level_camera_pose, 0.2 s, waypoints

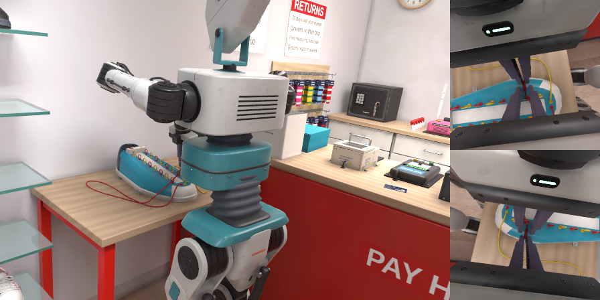R -102 481 1488, -32 94 -15, -74 -15 66, 7. L -125 481 1462, 5 95 29, 73 16 -66, 20. Base. Camera 1357, 3 26 96, 100 -10 0
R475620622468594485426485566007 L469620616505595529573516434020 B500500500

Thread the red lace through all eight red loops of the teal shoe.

R475620622467593485426485566000 L469620616505596529573516434000 B499500500
